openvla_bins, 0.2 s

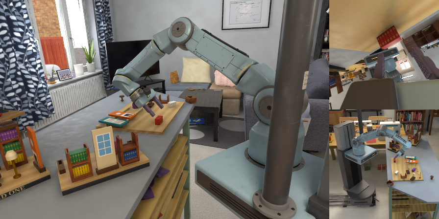R -50 16 980, 66 75 4, 54 -51 67, 57. Camera 393, -4 -95 -32

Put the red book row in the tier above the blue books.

128 126 130 148 142 142 127
